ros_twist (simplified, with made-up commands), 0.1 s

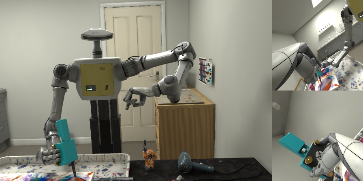R 716 -52 1011, 24 93 28, 93 -30 19, 86, tips 10 1 134, 26 104 137, 7 102 136, -10 103 132. L 564 221 1150, 0 -57 -82, 0 82 -57, 0, tips 23 -48 86, 19 -52 135, 7 -47 80, -11 -43 71. Base. Camera 1649 283 1437, -98 -2 -18, -1 100 -4

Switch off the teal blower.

right_twist: {linear: {x: 0.014, y: -0.015, z: -0.010}, angular: {x: 0.19, y: 0.17, z: 0.04}}
right_gripper: {position: 0.071}
right_thumb: {thumb_x: 0.000, thumb_y: 0.000, thumb_z: 0.000}
right_index: {index_x: 0.000, index_y: 0.000, index_z: 0.000}
right_middle: {middle_x: 0.000, middle_y: 0.000, middle_z: 0.000}
right_ring: {ring_x: 0.000, ring_y: 0.000, ring_z: 0.000}
left_twist: {linear: {x: 0.000, y: 0.000, z: 0.000}, angular: {x: 0.00, y: 0.00, z: 0.00}}
left_gripper: {position: 0.000}
left_thumb: {thumb_x: 0.000, thumb_y: 0.000, thumb_z: 0.000}
left_index: {index_x: 0.000, index_y: 0.000, index_z: 0.000}
left_middle: {middle_x: 0.000, middle_y: 0.000, middle_z: 0.000}
left_ring: {ring_x: 0.000, ring_y: 0.000, ring_z: 0.000}
cmd_vel: {linear: {x: 0.000, y: 0.000}, angular: {z: 0.00}}
